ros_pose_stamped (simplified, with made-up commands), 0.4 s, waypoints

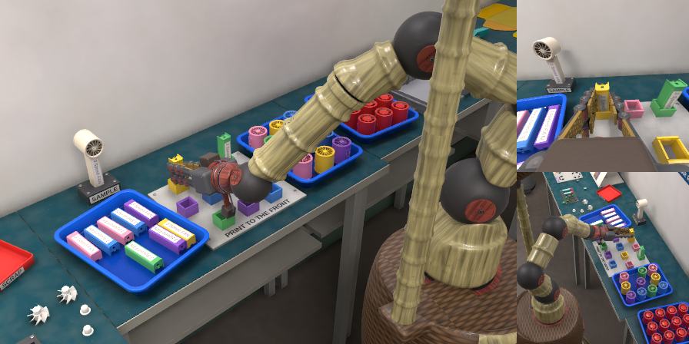R 515 417 875, 91 20 -37, 22 -98 0, 24. Base. Camera -565 781 1660, 72 -38 -58, -47 -88 -1
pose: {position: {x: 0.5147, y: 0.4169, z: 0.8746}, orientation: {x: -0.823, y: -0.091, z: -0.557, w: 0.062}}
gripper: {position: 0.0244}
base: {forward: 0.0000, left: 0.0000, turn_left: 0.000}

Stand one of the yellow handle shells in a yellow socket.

pose: {position: {x: 0.5144, y: 0.4173, z: 0.8737}, orientation: {x: -0.823, y: -0.092, z: -0.557, w: 0.061}}
gripper: {position: 0.0398}
